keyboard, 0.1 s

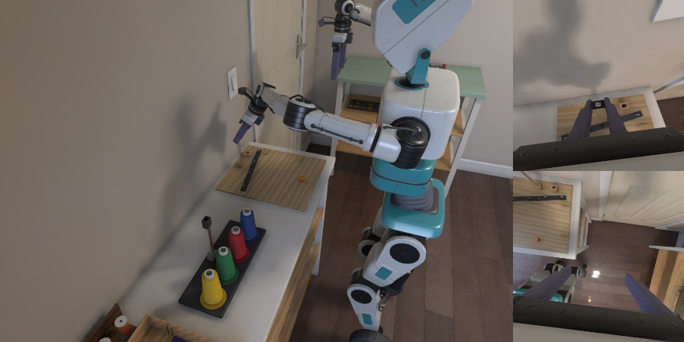R 330 599 1498, 0 100 0, 39 0 92, 128. L -103 791 1283, -46 87 19, 38 0 92, 29. Base. Camera 947, -2 60 80, 100 3 0

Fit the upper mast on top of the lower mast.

L> x29
